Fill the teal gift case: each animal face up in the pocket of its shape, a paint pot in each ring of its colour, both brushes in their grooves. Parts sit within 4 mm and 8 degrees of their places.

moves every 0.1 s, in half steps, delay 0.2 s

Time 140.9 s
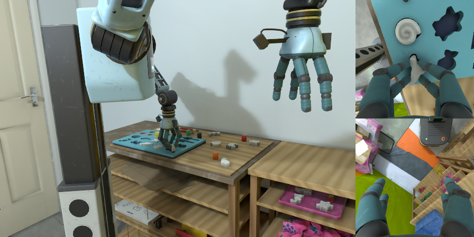C512 R559521383500600500496500600112t519434631i519566631m481566631r481434631e499455338 L487598553500600500575500566013t519514630i519485631m481485630r481515630e450483578

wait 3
L503504497500498500500
L503508497500496500500
L501512496
L501516496t499495499i500508497m500507498r500492498
L502516494t500498499i500503499m500502499r500497499
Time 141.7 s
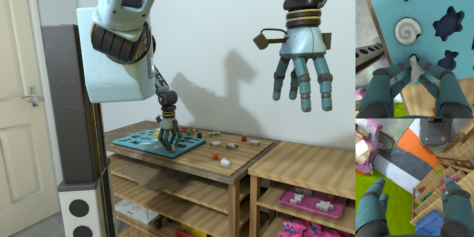C512 R559521383500600500496500600112t519434631i519566631m481566631r481434631e499455338 L487599553501600499574500567013t519514630i519485631m481485630r481515630e451484578

L502514494t500501500i500499500m500499500r500501500
L501510496t500503500i500497500m500497500r500503500
Lt500505500i500495500m500495500r500505500
Lt500507500i500494500m500493500r500507500
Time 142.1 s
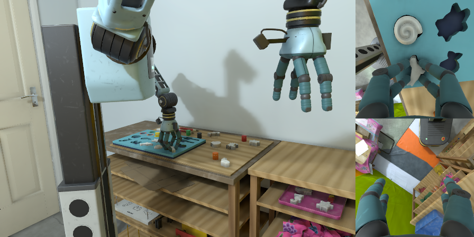C512 R559521383500600500496500600112t519434631i519566631m481566631r481434631e499455339 L487601552500600499574500567017t519516631i519483631m481483630r481517631e453485578

Lt499508500i500494500m500495500
Lt499504500i500495500r500503500
L503502497
L503492497i500499500r500499500
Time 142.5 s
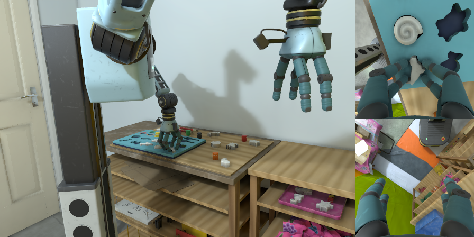C512 R559521383500600500496500600112t519434631i519566631m481566631r481434631e499455339 L487601552500600500574500567030t518523631i519477631m481477630r481523631e453485578

L506480496t500495499i500508498m500507498r500493498
L518464489t500491498i500515496m500513496r500486496
L537456479500502500500t500497501i500503501m500503501r500497501
L570466463500504500500m500498502r500502502
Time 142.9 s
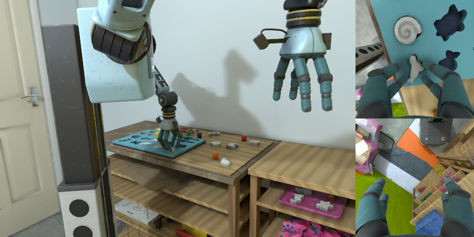C512 R559521383500600500496500600112t519434631i519566631m481566631r481434631e499455338 L488597552501600500574500567021t518519630i519482629m481482629r481518629e451483578

L602482448502506501500t500499500i500501501m500501501r500499501
L626496440501506503500t501500500i500498501m500498501r500502501
L637502435499506502500t500496499i500506499m500505499r500494499
L638504431500508500500t500501501i500499501m500499501r500501501
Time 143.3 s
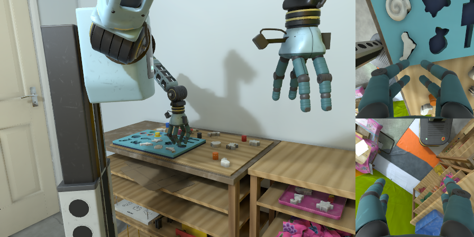C512 R558521383500600500496500600112t519434631i519566631m481566631r481434631e499455339 L504593545500600500576500565018t518518630i519483630m481483630r481516630e461489580

L633506433501508498500t500497499i500506498m500505498r500494498
L616510440501506498500t500501501i500497501m500498501r500503501e594528479
L595514452
L562512468500504500500
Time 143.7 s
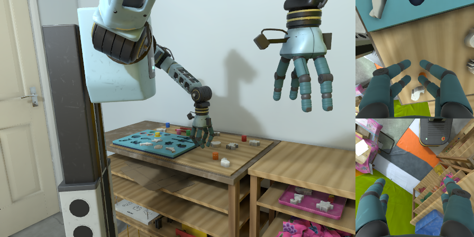C512 R559521383500600500496500600112t519434631i519566631m481566631r481434631e498455338 L528593533499600500579500562014t519516630i519486630m481486630r481514630e485499577

L533510484
L513506494
hold
hold
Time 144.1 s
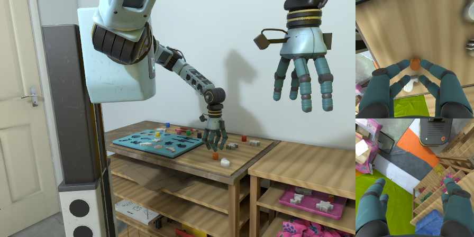C512 R559521383500600500496500600112t519434631i519566631m481566631r481434631e498455338 L536595529499600500580501560019t518518631i519482631m481483631r481517631e493501574

hold
hold
L503514499
L503526499
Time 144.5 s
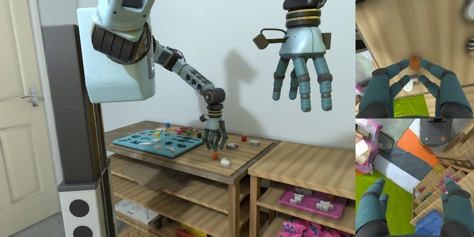C512 R559521383500600500496500600112t519434631i519566631m481566631r481434631e498456338 L536595529500600500580500560019t518518631i519482631m481483631r481517631e493501574

L503536499
L503540499t500494500i500506500m500505500r500495500
L503530499
L501518498t500494500m500505500r500494500
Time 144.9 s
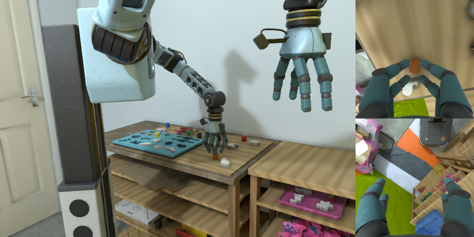C512 R559521383500600500496500600112t519434631i519566631m481566631r481434631e498455338 L536601530499600500580501560015t518515631i519484631m481485631r481516631e495503573

L503508497t500494500i500506500m500505500r500494500
Lt500494500i500506500m500505500r500494500
Lt500494500i500506500m500505500r500494500
Lt500495500i500506500m500505500r500494500
